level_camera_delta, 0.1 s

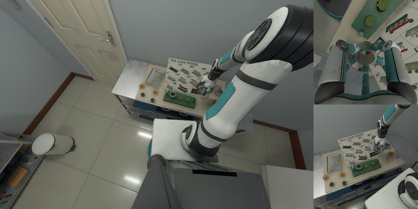R 363 705 442, 0 100 0, 49 0 87, 50, tips 0 -31 146, 30 -10 146, 20 27 146, -20 28 146, -31 -10 146. Base. Camera 920, 0 91 40, 100 0 0

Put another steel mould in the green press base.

R452513490500503501485t500515493i480507491m484480489r514483491l523507489 B500500500
